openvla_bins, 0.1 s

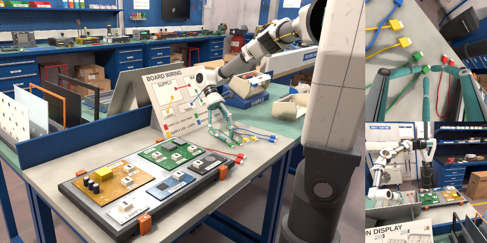R 194 64 1189, 31 90 -32, -59 -8 -81, 24, tips 0 -19 199, 16 9 199, -16 9 199. Base. Camera 1377, 2 -93 -37

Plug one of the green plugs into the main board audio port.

128 131 126 128 128 128 37 128 128 128 128 128 128 128 128 128 128 128 128
